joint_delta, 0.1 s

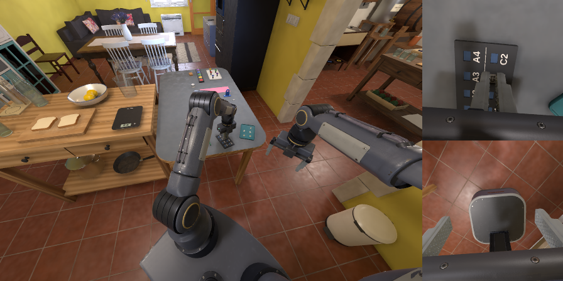R joints -30 36 8 85 -22 73 45, 445 10 243, 0 0 -100, 0 -100 0, 110. L joints 9 55 -13 68 -11 53 56, 579 356 21, 0 0 -100, 91 -41 0, 7. Torso joints 515. Camera 34 49 724, 50 40 -77, 62 -79 0

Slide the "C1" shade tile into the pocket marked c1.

L500500500500500500500515
